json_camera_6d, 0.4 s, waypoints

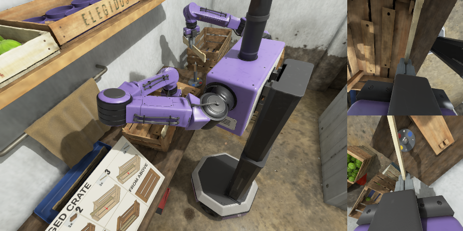R 123 -473 1146, 10 67 74, -92 34 -18, 6. L -1 -41 910, 11 63 77, 95 17 -28, 6. Base. Camera 1628, -10 -67 -74
{"right": {"position": [0.123, -0.473, 1.146], "rotation": [0.372, 0.662, -0.651, -0.923, 0.339, -0.182], "gripper": 0.006}, "left": {"position": [-0.001, -0.041, 0.910], "rotation": [0.301, -0.756, 0.581, 0.947, 0.166, -0.275], "gripper": 0.006}, "base": [0.000, 0.000, 0.000]}

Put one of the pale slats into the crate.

{"right": {"position": [0.124, -0.473, 1.146], "rotation": [0.372, 0.661, -0.651, -0.923, 0.339, -0.182], "gripper": 0.000}, "left": {"position": [0.001, -0.036, 0.916], "rotation": [0.306, -0.728, 0.613, 0.947, 0.168, -0.273], "gripper": 0.000}, "base": [0.000, 0.000, 0.000]}
